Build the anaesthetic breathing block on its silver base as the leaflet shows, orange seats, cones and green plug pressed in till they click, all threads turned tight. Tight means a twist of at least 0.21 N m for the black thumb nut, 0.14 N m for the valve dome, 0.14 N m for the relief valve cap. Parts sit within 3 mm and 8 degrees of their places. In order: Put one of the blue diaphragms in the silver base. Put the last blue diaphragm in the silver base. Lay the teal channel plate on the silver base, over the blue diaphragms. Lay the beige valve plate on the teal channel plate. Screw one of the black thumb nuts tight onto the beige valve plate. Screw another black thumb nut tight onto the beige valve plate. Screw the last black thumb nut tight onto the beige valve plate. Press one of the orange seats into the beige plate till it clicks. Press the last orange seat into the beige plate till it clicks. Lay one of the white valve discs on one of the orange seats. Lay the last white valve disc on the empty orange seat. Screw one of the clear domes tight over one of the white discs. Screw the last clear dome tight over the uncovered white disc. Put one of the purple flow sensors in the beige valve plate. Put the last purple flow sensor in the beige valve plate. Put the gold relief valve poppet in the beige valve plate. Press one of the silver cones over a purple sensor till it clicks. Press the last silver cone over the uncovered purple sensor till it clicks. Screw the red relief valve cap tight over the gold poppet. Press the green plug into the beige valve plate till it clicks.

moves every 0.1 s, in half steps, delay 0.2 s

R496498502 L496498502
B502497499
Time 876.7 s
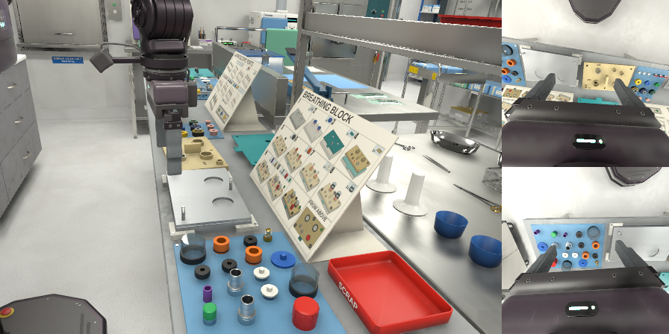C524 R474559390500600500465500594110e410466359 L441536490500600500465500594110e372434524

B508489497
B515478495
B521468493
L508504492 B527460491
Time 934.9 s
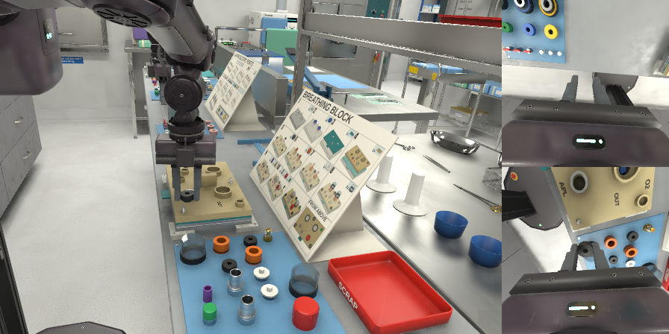C524 R476590418500600499599500515027e476492350 L436577550500600500528500404027e366494564

R496516506 Le506500500
hold
R500502496502500500500
hold
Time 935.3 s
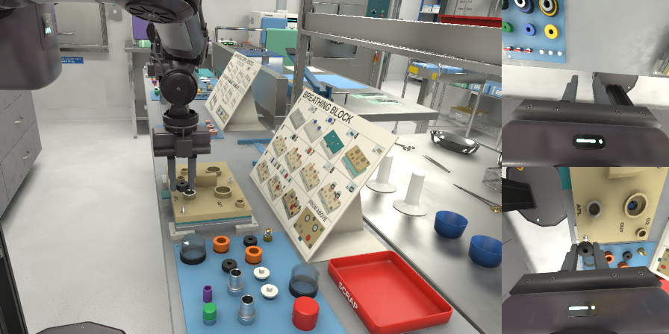C524 R473591425500600499596500529027e479492358 L436577550500600500528500404027e366492564

hold
hold
hold
hold
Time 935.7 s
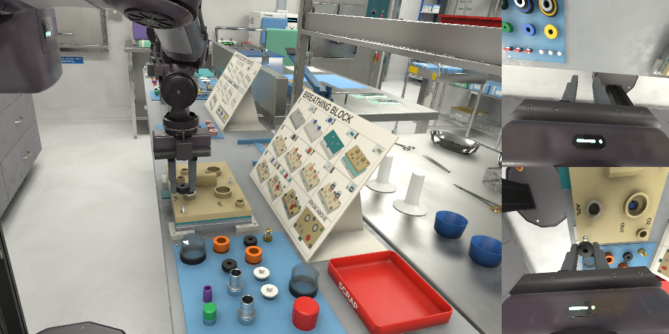C524 R473592425500600500596500529027e479493358 L436577550500600500528500404027e366493564

R500500494 L498498496
hold
hold
hold
R498502498500490500500
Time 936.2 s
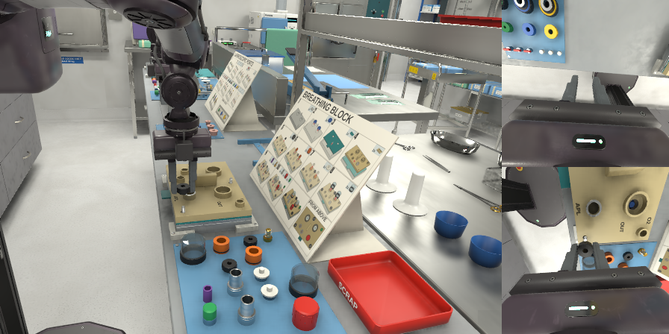C524 R474592424500600500596500529027e479493357 L436577550500600500528500404027e366493564

R498506498500478500500
R498516498500470500500
R498522498500470500500
R498526498500482500500
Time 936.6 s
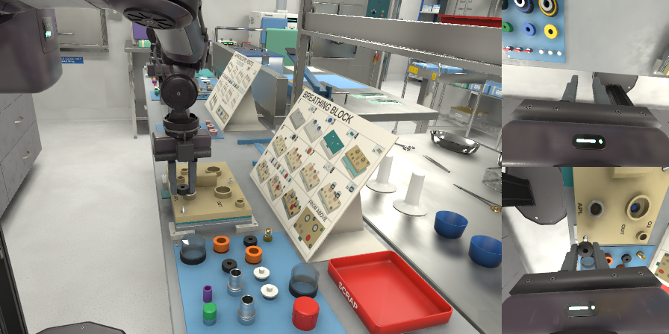C524 R474593424500600500593500537027e479493358 L436577550500600500528500404027e366493564

R498528498e505508512
R498520498
R500510498502492500500
R498508496502454500500
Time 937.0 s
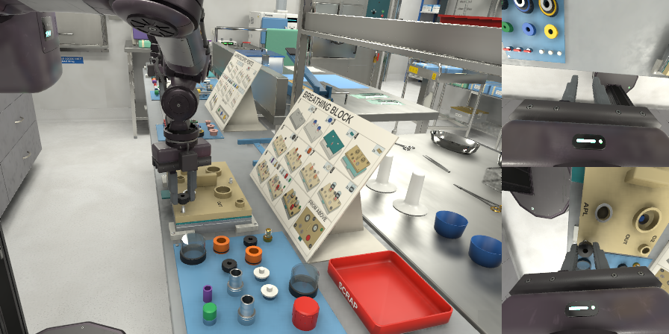C524 R473598425500600499587500550027e480495360 L436577550500600500528500404027e366493564

R498506496500412500500
R498504498500394500500
R498504498500400500500
R498502496500440500500
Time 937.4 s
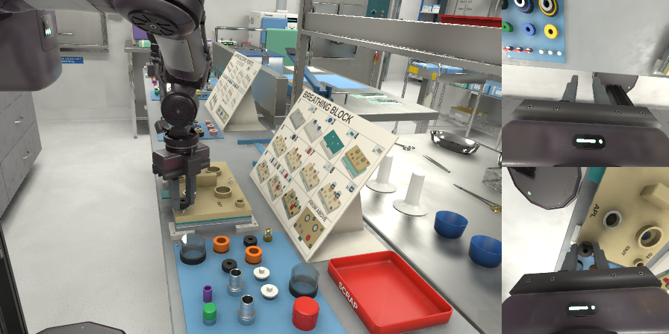C524 R473601424500600500564500577027e480494361 L436577550500600500528500404027e366492564

R498498498500480500500
R498498498
hold
R498500498
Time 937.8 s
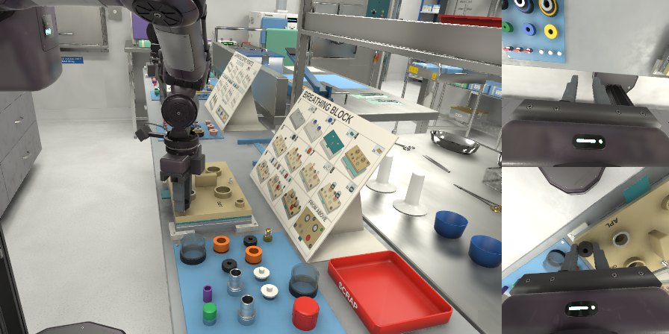C524 R473601424500600500521500598027e481492362 L436577550500600500528500404027e366492564

R498504498
R498508498502508500500
R498506498502548500500
R498502498500592500500e500518496
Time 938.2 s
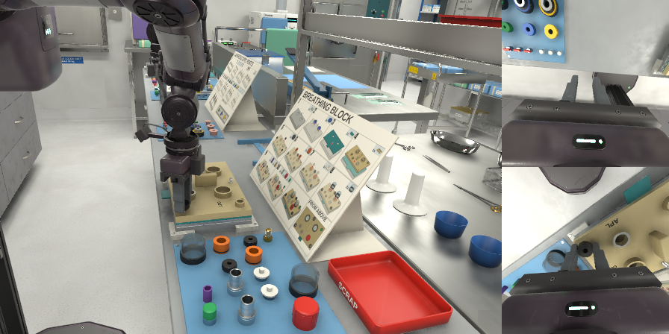C524 R473602424500600500522500598027e481493363 L436577550500600500528500404027e366492564

R498502498500610500500
R498502498500614500500
R498500498500616500500
R498500498500616500500
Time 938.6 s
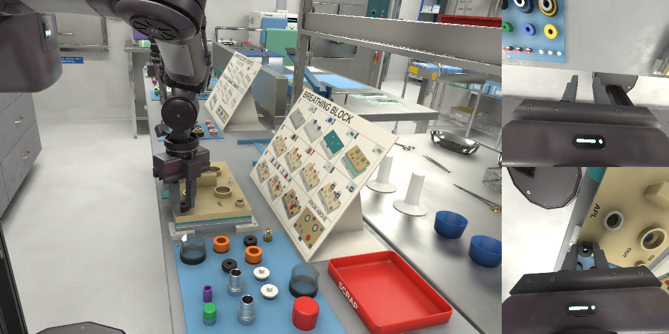C524 R474603424500600500578500562027e480496361 L436577550500600500528500404027e366493564

R498500498500614500500e498516494
R498500498500614500500
R498500498500614500500
R498500498500616500500
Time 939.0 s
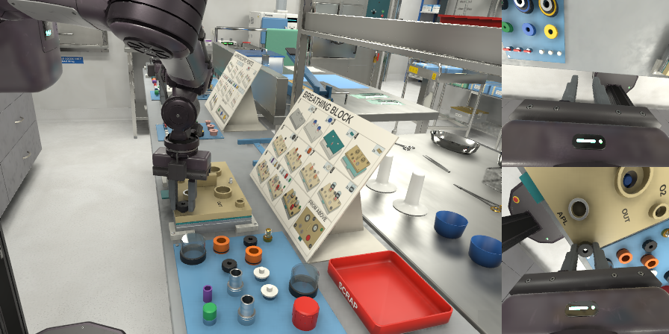C524 R474603424500600500598500479027e479501358 L436577550500600500528500404027e366493564

R498500498500614500500
R498500498500614500500e498514496
R498500498500614500500
R498500498500614500500e500504500
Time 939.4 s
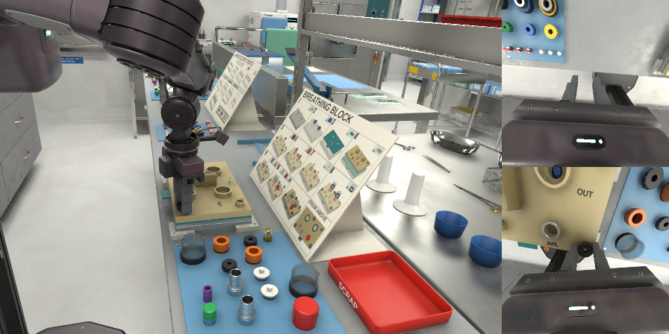C524 R474603424500600500546500411027e478506356 L436577550500600500528500404027e366493564

R498500498500614500500e500500504
R498500498500614500500
R498500498500614500500e502496502
R498500496500614500500e504490506
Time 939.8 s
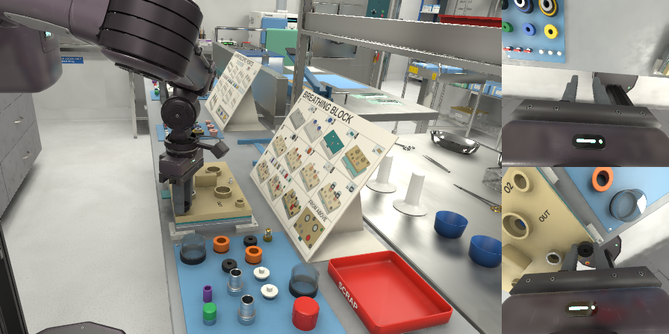C524 R474603424500600500461500408027e478507356 L436577550500600500528500404027e366493564

R498500496500614500500
R498500498500614500500e500504500
R498500498500614500500e502496504
R498500498500614500500
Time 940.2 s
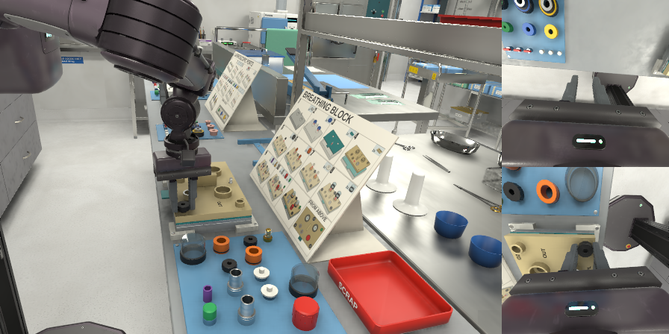C524 R474603424500600500404500472027e478507356 L436577550500600500528500404027e366493564

R498500498500614500500e502498502
R498500498500614500500e502496504
R498500498500614500500
R498500498500606500510e498512498
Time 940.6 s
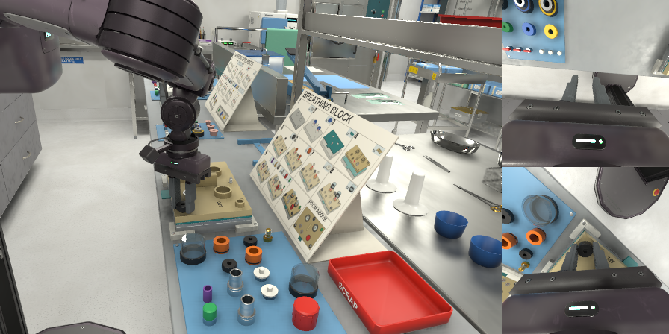C524 R474603424500600500417500556027e478507356 L436577550500600500528500404027e366493564

R498500498500566500508
hold
hold
R498498498500492500500
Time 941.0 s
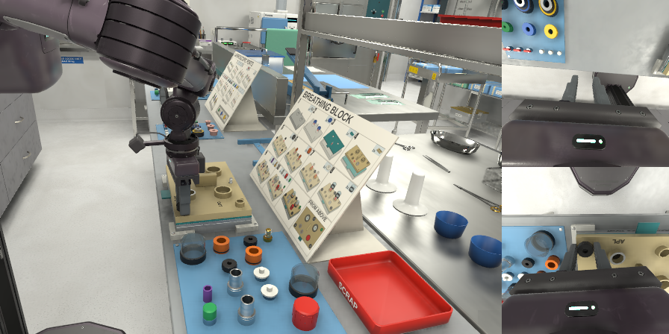C524 R473603424500600500465500594036e477509356 L436577550500600500528500404027e366493564

R498498498500452500500
R500498498502408500500
R500500498502390500500e504482506
R498500496500388500500
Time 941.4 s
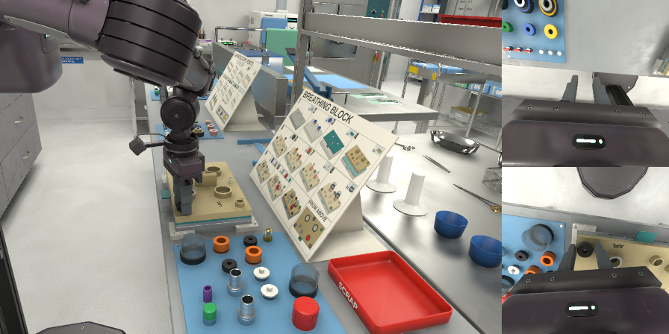C524 R473603425500600500442500582035e477508356 L436577550500600500528500404027e366493564

R498498498500388500500
R498498498500388500500e507480512
R500498498500388500500
R500498496500388498500
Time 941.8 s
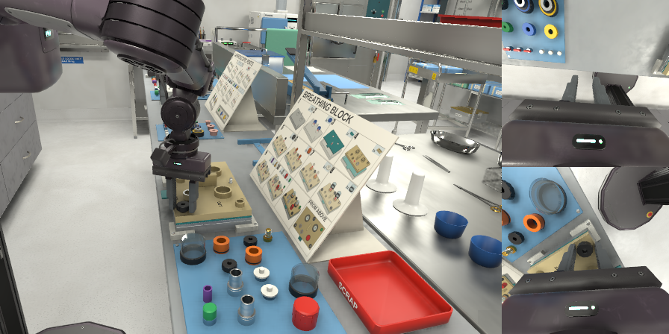C524 R473603424499600500400499509035e478505357 L436577550500600500528500404027e366493564

R498500496500388500500e506476510
R498500498500388500500
R500498500502388500500
R500498498500388500500
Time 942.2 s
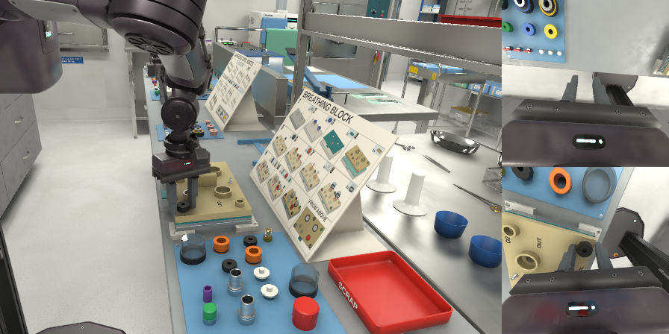C524 R473603424500600500428500430035e480500359 L436577550500600500528500404027e366493564

R498500496500388500500e505474516
R498500498500388500500
R498498498502388500500
R498498498502388500500
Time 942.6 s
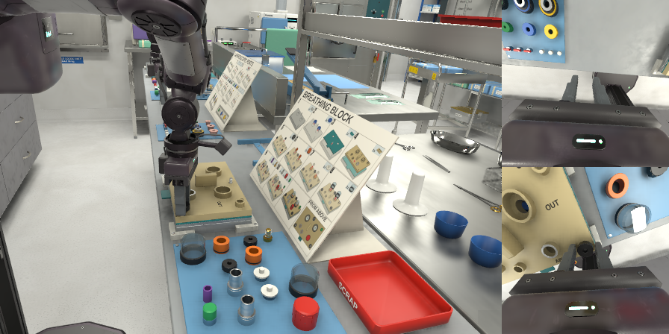C524 R473603424500600499507499400035e480495362 L436577550500600500528500404027e366493564

R500498496500388500500e502494508
R500500496500388500500 Le506496502
R500500498502388500500e500504502
R498500498500388500500
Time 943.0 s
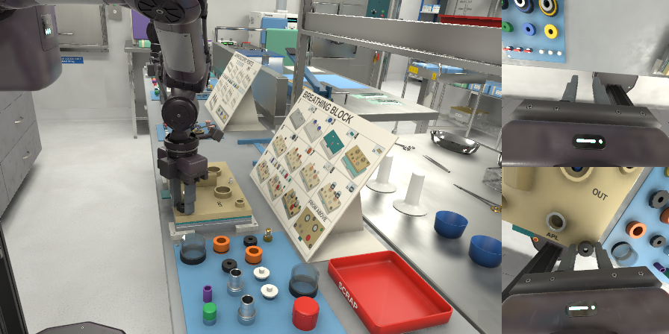C524 R474602424500600500581500441035e481492364 L436577550500600500528500404027e366492564

R498498498500388500500e500504498
R498498498500396500465
R498498496500436500500
R500498498502478500500
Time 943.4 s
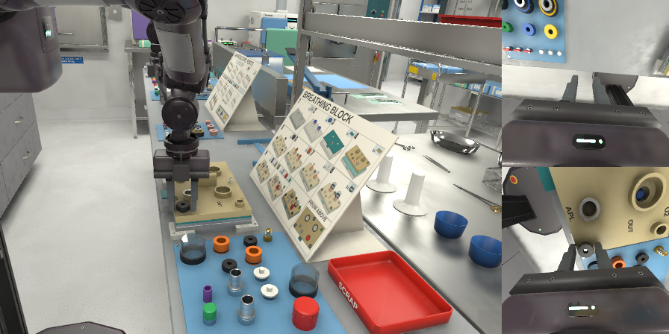C524 R473603424500600500597500522035e481492364 L436577550500600500528500404027e366493564

hold
hold
hold
hold
